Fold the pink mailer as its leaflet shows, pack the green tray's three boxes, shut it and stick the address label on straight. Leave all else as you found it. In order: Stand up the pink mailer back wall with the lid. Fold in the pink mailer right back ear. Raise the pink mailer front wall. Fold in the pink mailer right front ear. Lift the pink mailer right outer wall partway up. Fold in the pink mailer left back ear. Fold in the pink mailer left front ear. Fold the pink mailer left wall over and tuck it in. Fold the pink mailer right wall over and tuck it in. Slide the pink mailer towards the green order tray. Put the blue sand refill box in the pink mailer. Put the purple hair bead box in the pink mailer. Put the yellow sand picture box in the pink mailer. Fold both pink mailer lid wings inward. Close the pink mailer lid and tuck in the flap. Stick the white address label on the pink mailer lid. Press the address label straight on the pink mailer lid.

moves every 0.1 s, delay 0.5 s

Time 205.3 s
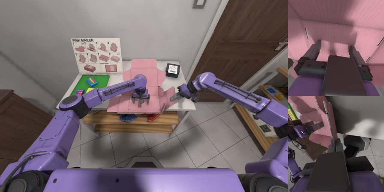C552 R548631343439579500579561501006e626576274 L496652352500600501600500493094e426592306 E500552

L498483499
L497455499e494476504
L496427499500499499500e490461505
L493413501500499496475e485460502
L476428505501498485500e460479491
L455450512501497472460e434503475
L435472519502495461473e415525457
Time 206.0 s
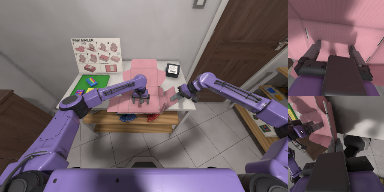C552 R548631343439579500579561501006e626576273 L495651352500600500600500493094e425589305 E500552

L423484523503494454471e414534444
L418489524504494451500e425536438
L418492525504494451484e440529440
L422502531504494456500e460518455
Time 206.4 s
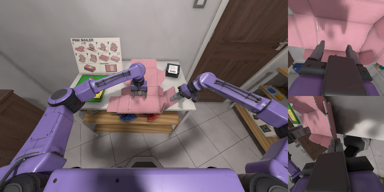C552 R548631343439579500579561500006e626576273 L492628352507600501600493494055e415582304 E500552

L429514539504494462500
R500500500 L444534548503495474500
L463551553
L489565548
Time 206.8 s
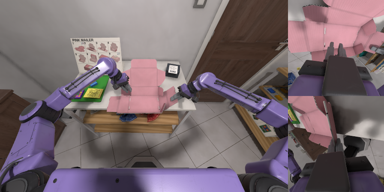C552 R548631343439579500579561500006e627576273 L474623357546589503589454498017e397589291 E500552

L509568538501499498500
L516553523
L512532512
hold
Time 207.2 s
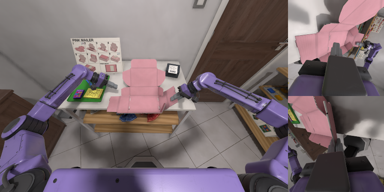C552 R548631343439579500579561500006e627576273 L452625368578562509562422500000e388595282 E500552

hold
hold
hold
L511500501e504504501
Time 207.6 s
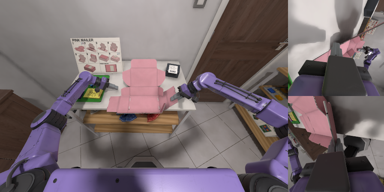C552 R548631343439579500579561500006e626576272 L450644380582557510557418500000e402600291 E500552

L521500502500500499500e508505502
L530499503e511506504
L531499503
L521494497
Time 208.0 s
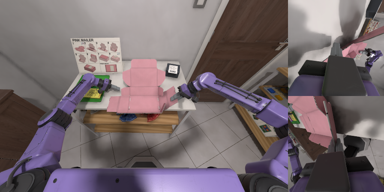C552 R548631343439579500579561500006e626576273 L451648382581557511558418500000e405601293 E500552

L507490489500500501500
L498484478500500505500
L498480470500500509500
L506478465500500512500
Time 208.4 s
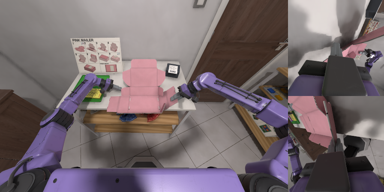C552 R548631343439579500579561500006e626576273 L457648382582557511557418500000e408603294 E500552

L515478465500500513500e470486482
L525481469499500511500
L531484476
L534489484500501504500
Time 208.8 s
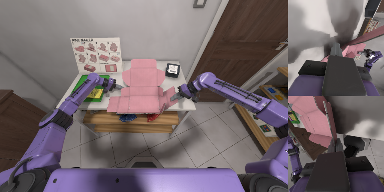C552 R548631343439579499579561501006e626576273 L460645380581558511558419500000e404602292 E500552

L534493491
L532498497e512502510
L529500501e514504510
L524503503
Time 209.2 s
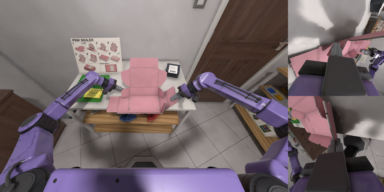C552 R548631343439579499579561501006e626576273 L464638369572569512569428501000e393597286 E500552

L520505504
hold
L506502502
L495499499
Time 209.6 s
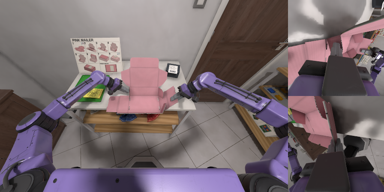C552 R548631343439579499579561501006e626576273 L473636367570570511571429500000e394597287 E500552

L486496496
L475496495
L468498497e485498488
L461503503499500499500e488501489
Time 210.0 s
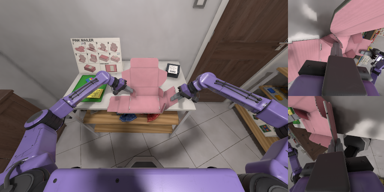C552 R548631343439579500579561500006e626576273 L480637368570570511571429500000e398598290 E500552

L456506509499500498500e491503490
L444501509e488499489
L435495502e481494483
L440494479499501498500e470492470
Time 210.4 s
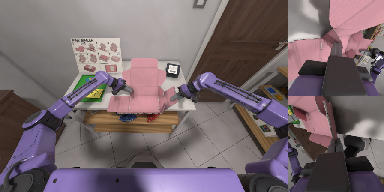C552 R548631343439579500579561500006e626576273 L477636367570570511571429500000e396597288 E500552

L453500454498503497500e463492458
L470508432496504495500e460492447
L481513421496505495500e461489441
L489516415495506495500
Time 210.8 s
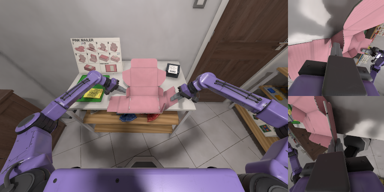C552 R548631343439579500579561500006e626576273 L465637368571569511570428501000e392597285 E500552

L493517414495506495500
L499519413
L508521418497503497500
L529520437
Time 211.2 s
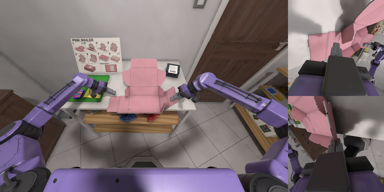C552 R548631343439579500579561500006e626576273 L448637359573568509568426501000e382595274 E500552

L548518460
L554512484e506519511
L546505500
L524497513
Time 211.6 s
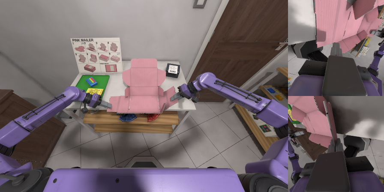C552 R548631343439579500579561500006e626576273 L445642333577564503564423500000e372589256 E500552

L505490521500500501500
L496484529500500503500
L496481535500500505500
L505480537500500507500
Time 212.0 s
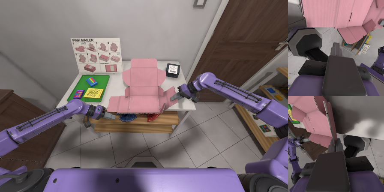C552 R548631343439579500579561500006e626576273 L456648318577563501563423500000e370586251 E500552

L514480536500500508500
L524483531e518511534
L531486525501499505500e519512532
L533490517
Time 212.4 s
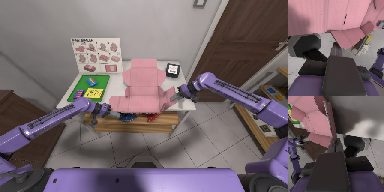C552 R548631343439579500579561500006e627576273 L461645324577564500564423501000e373591258 E500552

L532493510
L529497504
L526500499
L523502497
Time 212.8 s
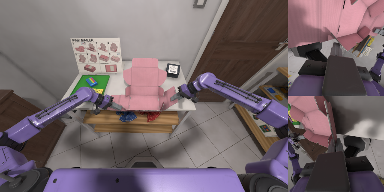C552 R548631343439579501579561499006e627576272 L464640334572569500569428501000e377593265 E500552

L519502496
L513502496
L506501498
L496499501
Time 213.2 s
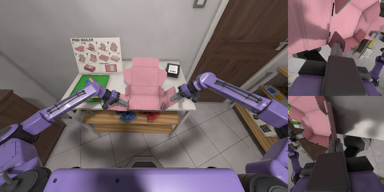C552 R548631343439579501579561500006e627576273 L474637338570571501571430501000e382596274 E500552

L486498504e497500495
L477498504e493498490
L473499502e491496488
L478500501e492496490
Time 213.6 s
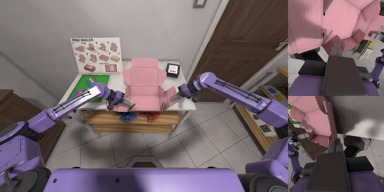C552 R548630343439579500579561500006e626576273 L479638337570571501571430501000e384597275 E500552

hold
L494500500
hold
hold
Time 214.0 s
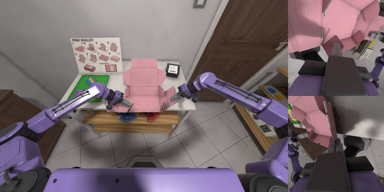C552 R548631343439579500579561500006e626576273 L477638338571571501571429501000e383597274 E500552

hold
hold
L486503494500500499500
L474506490
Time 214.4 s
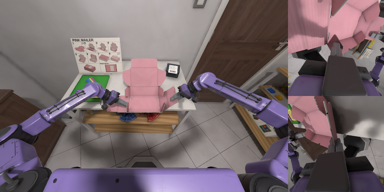C552 R548631343439579500579561500006e626576273 L472637338571571501571429501000e381595272 E500552

L473506489
hold
hold
hold
hold
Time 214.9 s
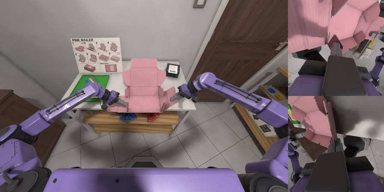C552 R548631343439579500579561500006e626576273 L471638338571571501571429501000e380595271 E500552

hold
L476492492500499493514
L455486483501498484526
L443488473502496469500
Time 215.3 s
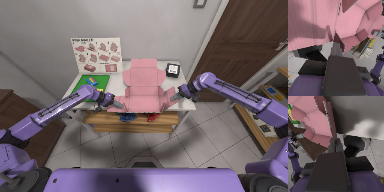C552 R548631343439579500579561500006e627576273 L464639335571570501570429501000e377593266 E500552

L446496467504493456508
L455509467508482451500
L463522471511470454500
L471538477511458464500
